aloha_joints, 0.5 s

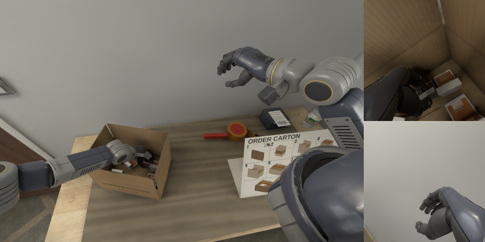R joints 96 68 -59 129 77 -56 11, 443 -288 517, 55 15 -82, 79 21 57, 25, tips 15 26 124, 21 67 126, 4 66 125, -13 67 121, -27 69 109. L joints 18 67 -120 66 64 -30 40, 495 24 60, -23 0 -97, -84 50 20, 11, tips 15 -32 124, 22 -58 125, 4 -58 126, -13 -55 121, -28 -54 109. Torso joints 743. Base. Head -20 50. Camera 106 -28 800, 60 -22 -77, -34 -94 0
[0.322, 1.163, -2.093, 1.155, 1.125, -0.521, 0.696, 0.11, 0.015, -0.032, 0.124, 0.022, -0.058, 0.125, 0.004, -0.058, 0.126, -0.013, -0.055, 0.121, -0.028, -0.054, 0.109, 1.674, 1.188, -1.033, 2.243, 1.342, -0.983, 0.195, 0.26, 0.015, 0.026, 0.124, 0.021, 0.067, 0.126, 0.004, 0.066, 0.125, -0.013, 0.067, 0.121, -0.027, 0.069, 0.109, 0.743, 0.000, 0.000, 0.000, -0.350, 0.872]

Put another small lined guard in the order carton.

[0.322, 1.163, -2.094, 1.154, 1.126, -0.521, 0.694, 0.26, 0.015, -0.026, 0.124, 0.022, -0.066, 0.125, 0.004, -0.067, 0.126, -0.013, -0.066, 0.121, -0.028, -0.069, 0.109, 1.674, 1.189, -1.032, 2.243, 1.343, -0.983, 0.195, 0.26, 0.015, 0.026, 0.124, 0.021, 0.067, 0.126, 0.004, 0.066, 0.125, -0.013, 0.067, 0.121, -0.027, 0.069, 0.109, 0.743, 0.000, 0.000, 0.000, -0.352, 0.872]
